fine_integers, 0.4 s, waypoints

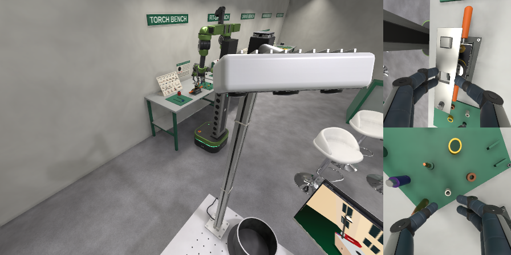R 505 -363 884, 0 0 -100, -88 48 0, 34, tips 0 -26 145, 12 26 146, -12 25 147. L 425 -101 968, -33 1 -94, 94 0 -33, 28, tips 0 21 143, 12 -24 146, -12 -24 146. Base. Camera -1060 1830 1866, 51 -63 -59, -77 -64 1
50510,-36283,88396,-16066,26955,-33,3447,0,-2601,14521,1151,2581,14640,-1151,2530,14662,42508,-10092,96835,-20323,-20341,3312,2823,0,2123,14296,1151,-2410,14638,-1152,-2409,14633,0,0,0

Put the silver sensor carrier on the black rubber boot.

50498,-36289,88406,-16070,26962,-54,3478,0,-2684,14515,1152,2584,14673,-1152,2565,14669,43659,-10035,94375,-20265,-20409,3310,1325,0,561,13716,1151,-889,14123,-1151,-981,14129,1,17,2
